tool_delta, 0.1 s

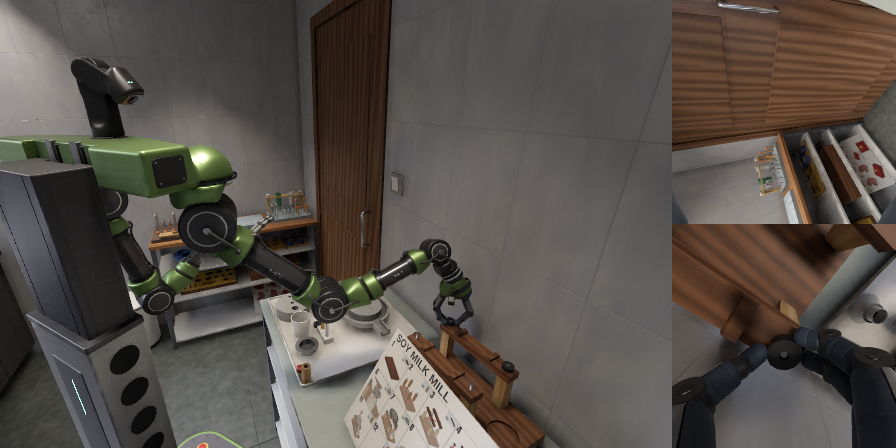R 350 631 806, -1 100 0, -93 -1 38, 24, tips 0 -22 144, 12 16 146, -12 21 146. L -303 554 1257, 66 33 67, -26 94 -20, 126, tips 0 103 127, 12 -102 129, -12 -102 129. Base. Camera 805, 0 36 93, 100 1 0

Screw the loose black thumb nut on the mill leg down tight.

R500500500501500457501t500502500i500498499m500498500 L500500500500500500500t500500500i500500500m500500500 B500500500
